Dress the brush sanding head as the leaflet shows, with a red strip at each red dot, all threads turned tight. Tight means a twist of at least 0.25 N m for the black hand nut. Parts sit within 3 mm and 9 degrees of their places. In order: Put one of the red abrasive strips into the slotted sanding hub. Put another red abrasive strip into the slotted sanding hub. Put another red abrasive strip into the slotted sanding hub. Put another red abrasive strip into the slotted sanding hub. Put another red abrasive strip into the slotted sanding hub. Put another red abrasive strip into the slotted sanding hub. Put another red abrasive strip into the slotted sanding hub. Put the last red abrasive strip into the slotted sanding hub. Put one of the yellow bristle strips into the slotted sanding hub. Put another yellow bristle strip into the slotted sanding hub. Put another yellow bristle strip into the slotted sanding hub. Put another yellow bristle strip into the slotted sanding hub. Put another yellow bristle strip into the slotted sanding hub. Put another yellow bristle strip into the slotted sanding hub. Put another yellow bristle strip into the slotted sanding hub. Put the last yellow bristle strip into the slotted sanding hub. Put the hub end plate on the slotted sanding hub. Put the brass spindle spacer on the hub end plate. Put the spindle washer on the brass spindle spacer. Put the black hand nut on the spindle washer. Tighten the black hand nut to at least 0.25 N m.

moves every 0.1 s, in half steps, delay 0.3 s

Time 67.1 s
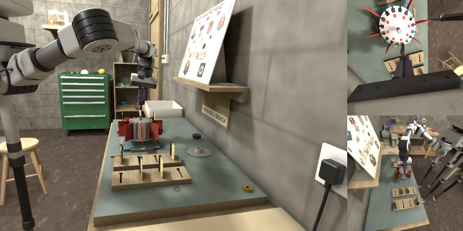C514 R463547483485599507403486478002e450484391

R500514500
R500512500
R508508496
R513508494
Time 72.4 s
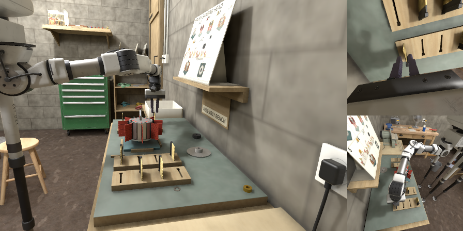C514 R473572545499600500403499477017e454503457

R500510500
hold
hold
R500500500
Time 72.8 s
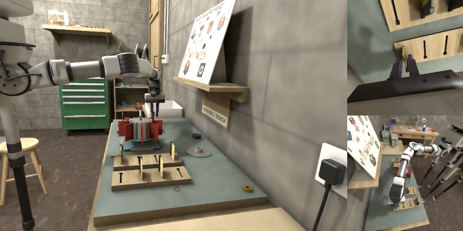C514 R473577545499600500403499477017e454506457

hold
R500498500
R500488500
R501470498500498500500
R500438494500492500500
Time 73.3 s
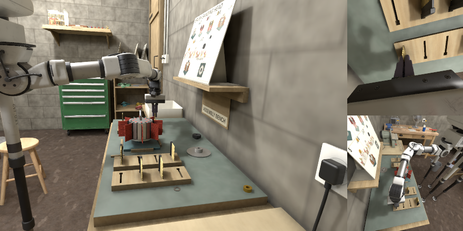C514 R473577545499600500403499477002e454506457

R501410484499480497500
R501388465499458497500e504448461
R499384445497434495500
R499400426497410495500
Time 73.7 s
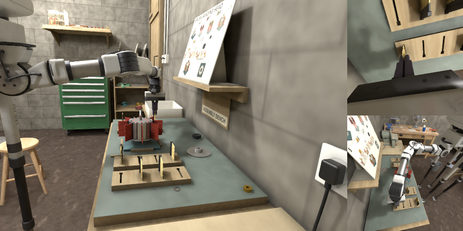C514 R473569544499600501404499473002e454500455

R498426417500394494500
R498460411500388494500
R498484411502386494500
R496498410502386494500
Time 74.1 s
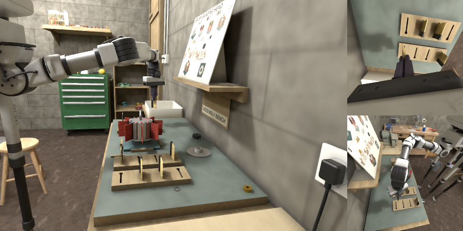C514 R472548532503600500428502430002e456490440

R496500410503386497500e511528390
R496500412505386497500e508538395
R496500412504384499500e502542399
R494500410504384499500e496542406
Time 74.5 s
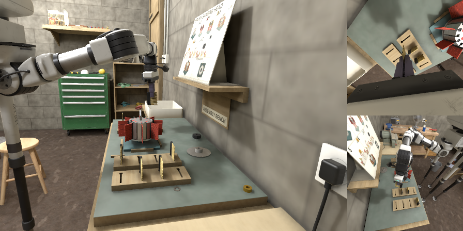C514 R472544514505600506499506400002e458491418

R492500411506388502500e491546408
R494502418506398502500e489546425
R494504429503410503500
R496510450501434503500
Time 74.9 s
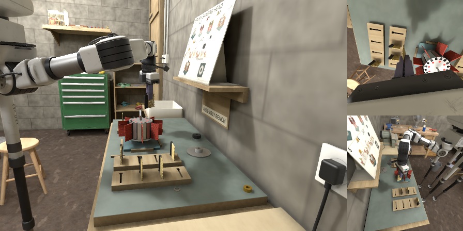C514 R471544496499599512571510430002e457500398

R496518469501458503500
R499518485500480500500
R499512496
R500504500
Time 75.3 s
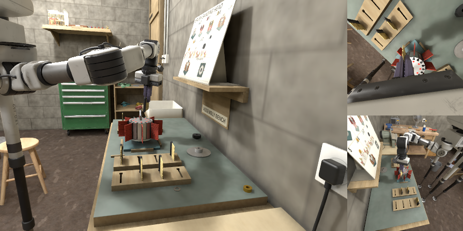C514 R469545484490599513597513479002e455507389

hold
hold
R500508500
R499514502
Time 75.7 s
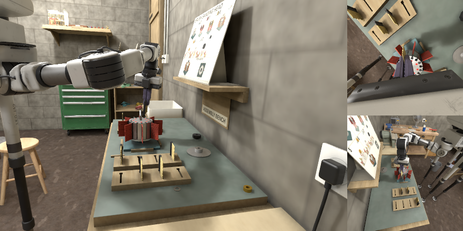C514 R469547482489599512598513484002e455507388

R499516502
R500512500502500501500
R504508493
R510506489498500499500
R506510494492500493500
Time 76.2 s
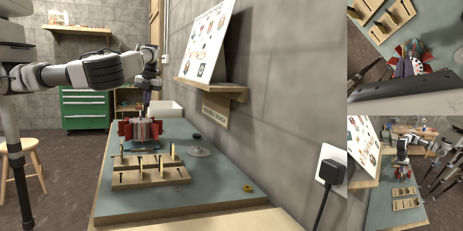C514 R469550483489599512598513484002e455509388

R499514504485500487500
R498510506485500487500
hold
hold
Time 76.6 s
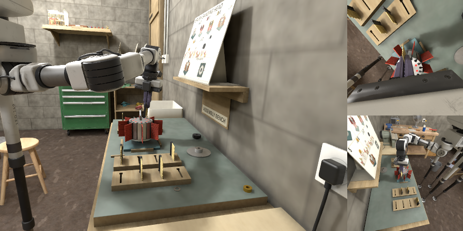C514 R469551482490599510598511484002e456507389

R503500499
hold
R502506501497500495500
R498514506492500491500
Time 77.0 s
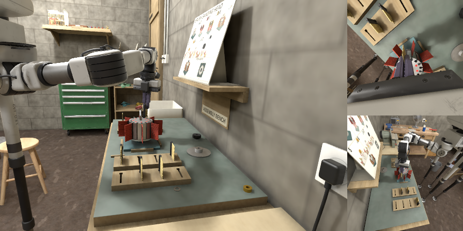C514 R469552482494600505598507483002e456506391

R496526507491500491500
R496538505
R499546502
R500552500
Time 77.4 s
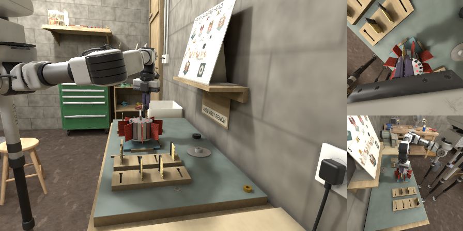C514 R469553483497600502598503483002e457505393

R500546500
R499538502
R499524502
R499516502
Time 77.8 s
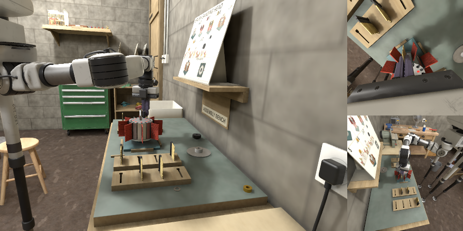C514 R468563483499600500598501483002e457509393

R500508500500500500515
hold
hold
hold
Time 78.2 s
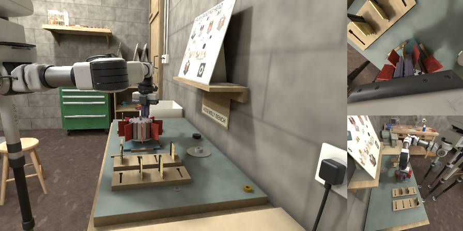C514 R468568483499600500598501483002e457511393

hold
hold
R500494500
R500484500
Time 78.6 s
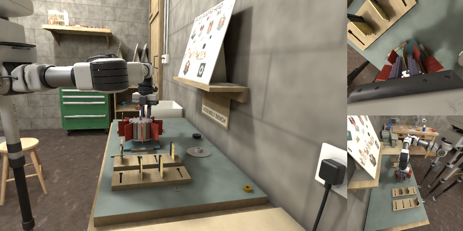C514 R468568483499600500598501483017e457511393

R501468503500498500500
R500454506
R497456520500492500500
R494470542500486500500
R489490570500476500500
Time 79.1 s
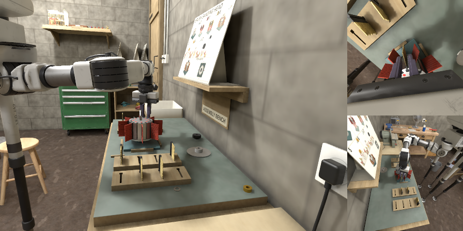C514 R468563484499600500599501483017e457508394

R487504595500466500500e519508595
R484522604500460500500e516516602
R485542601501462498500e511526599
R488550580501470498500
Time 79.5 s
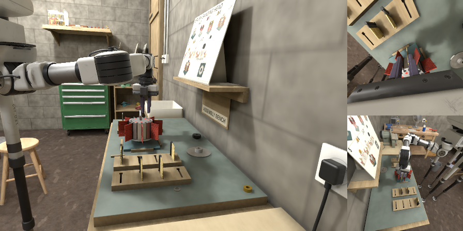C514 R467558494499600500600501495017e460506406

R492544554501480498500
R497528528
R498512512502496501500
hold
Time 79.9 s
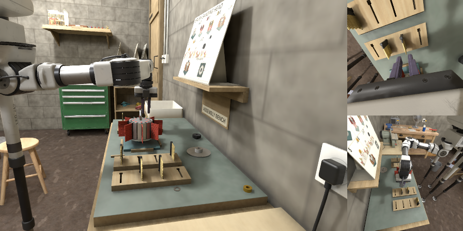C514 R465566512499600499598501519017e462511422

hold
hold
R501510498
R501522498
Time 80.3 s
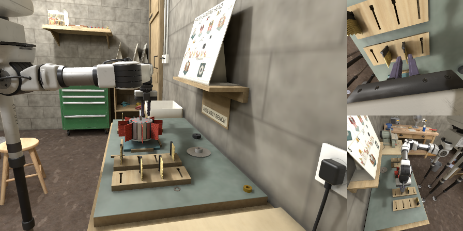C514 R464568515499600500597501522017e462512424

R503534499
R503538499
R500532500
R498522499500500500483
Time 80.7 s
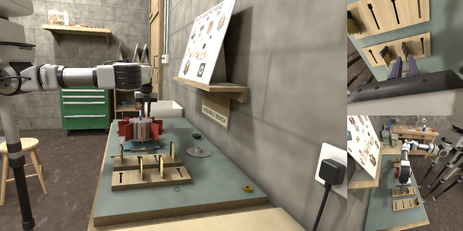C514 R464572514499600500597501522017e462514423

R500510500
hold
hold
R500498500
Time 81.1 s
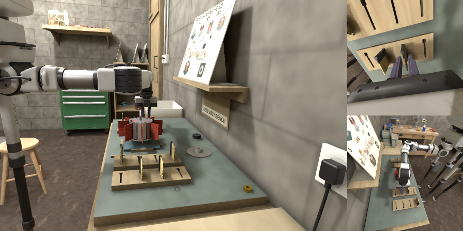C514 R464577514499600500598501522009e462516423

R500486500
R501468498
R503438491499494497500
R508412475499484497500
